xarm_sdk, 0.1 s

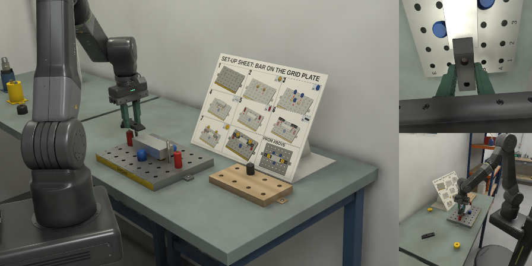R 294 355 967, 0 0 -100, -92 -40 0, 27. Camera 66 -1233 1547, 25 90 -37, 95 -29 -7
arm.set_servo_cartesian([294.4, 355.3, 967.0, -179.8, 0.0, -66.2])
arm.set_gripper_position(212)

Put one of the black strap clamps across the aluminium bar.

arm.set_servo_cartesian([294.6, 354.9, 953.4, -179.7, 0.0, -66.2])
arm.set_gripper_position(0)
